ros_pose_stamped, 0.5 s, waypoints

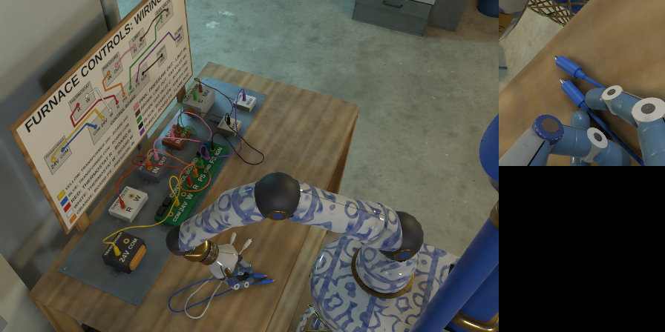R 378 118 855, -62 -29 -73, 66 30 -69, 21, tips 0 29 103, 13 5 145, -12 5 145. Base. Camera 138 685 2071, 25 -58 -77, -91 -41 1
pose: {position: {x: 0.3785, y: 0.1180, z: 0.8553}, orientation: {x: -0.503, y: -0.782, z: 0.311, w: 0.198}}
gripper: {position: 0.0211}
thumb: {thumb_x: 0.0000, thumb_y: 0.0287, thumb_z: 0.1026}
index: {index_x: 0.0131, index_y: 0.0050, index_z: 0.1454}
middle: {middle_x: -0.0120, middle_y: 0.0051, middle_z: 0.1453}
base: {forward: 0.0000, left: 0.0000, turn_left: 0.000}

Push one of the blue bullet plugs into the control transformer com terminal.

pose: {position: {x: 0.3781, y: 0.1177, z: 0.8535}, orientation: {x: -0.503, y: -0.782, z: 0.311, w: 0.198}}
gripper: {position: 0.0134}
thumb: {thumb_x: 0.0000, thumb_y: 0.0286, thumb_z: 0.1017}
index: {index_x: -0.0073, index_y: -0.0020, index_z: 0.1342}
middle: {middle_x: 0.0081, middle_y: -0.0027, middle_z: 0.1340}
